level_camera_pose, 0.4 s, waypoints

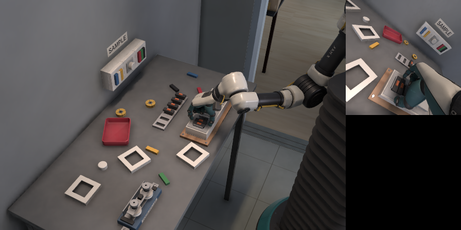R 104 980 1023, 0 100 -1, -89 0 46, 39, tips 15 10 124, 15 85 125, 7 43 68, -10 42 60, -22 40 55. Base. Camera 1042, 0 68 73, 100 0 0
R526745506500600499411500546039t500500500i500500500m500500500r500500500l500500500 B500500500

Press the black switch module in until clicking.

R526743506500600499411500546038t501500500i500499500m500500505r500498504l501499504
